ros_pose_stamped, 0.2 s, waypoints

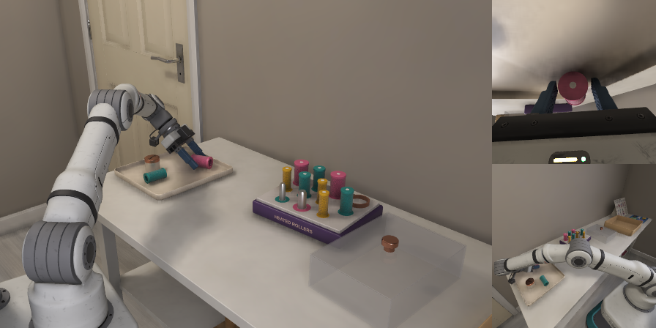R 592 446 23, 41 -57 -71, 82 58 1, 53. Camera -99 -916 676, 49 77 -40, 84 -54 -1
pose: {position: {x: 0.5915, y: 0.4456, z: 0.0234}, orientation: {x: 0.426, y: 0.820, z: -0.173, w: 0.340}}
gripper: {position: 0.0531}

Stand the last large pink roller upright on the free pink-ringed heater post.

pose: {position: {x: 0.5915, y: 0.4459, z: 0.0237}, orientation: {x: 0.428, y: 0.820, z: -0.173, w: 0.339}}
